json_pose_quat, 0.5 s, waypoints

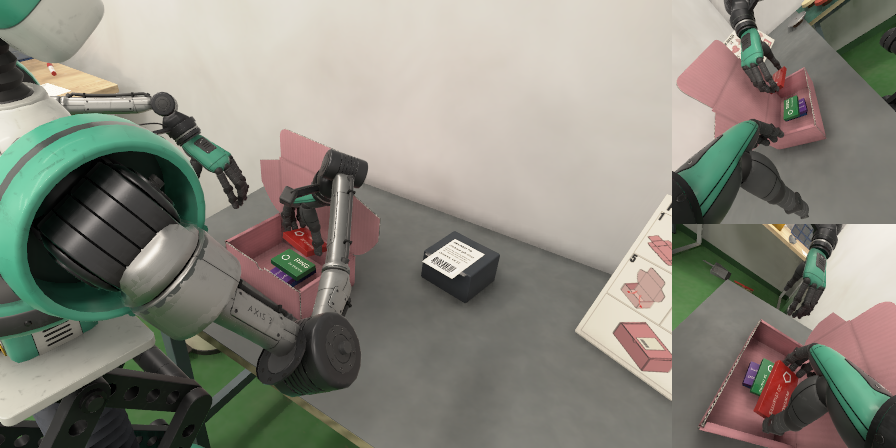R 439 -36 916, -1 1 -100, 15 99 1, 80, tips 14 -2 125, 21 93 126, 4 93 126, -13 88 122, -28 90 109. L 409 217 918, -1 -1 -100, -35 94 0, 96, tips 15 11 123, 21 -104 125, 4 -105 125, -13 -105 121, -28 -103 103. Base. Camera -119 -643 1510, 61 56 -56, 68 -73 0
{"right": {"position": [0.439, -0.036, 0.916], "rotation": [0.003, -0.076, -0.997, -0.004], "gripper": 0.080, "thumb": [0.014, -0.002, 0.125], "index": [0.021, 0.093, 0.126], "middle": [0.004, 0.093, 0.126], "ring": [-0.013, 0.088, 0.122], "little": [-0.028, 0.090, 0.109]}, "left": {"position": [0.409, 0.217, 0.918], "rotation": [0.004, 0.177, -0.984, 0.003], "gripper": 0.096, "thumb": [0.015, 0.011, 0.123], "index": [0.021, -0.104, 0.125], "middle": [0.004, -0.105, 0.125], "ring": [-0.013, -0.105, 0.121], "little": [-0.028, -0.103, 0.103]}, "base": [0.000, 0.000, 0.000]}

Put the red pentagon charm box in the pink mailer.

{"right": {"position": [0.442, 0.013, 0.849], "rotation": [0.001, -0.006, -1.000, -0.005], "gripper": 0.066, "thumb": [0.014, 0.017, 0.126], "index": [0.021, 0.084, 0.127], "middle": [0.004, 0.085, 0.124]}, "left": {"position": [0.408, 0.217, 0.918], "rotation": [0.004, 0.177, -0.984, 0.004], "thumb": [0.015, 0.010, 0.124]}}
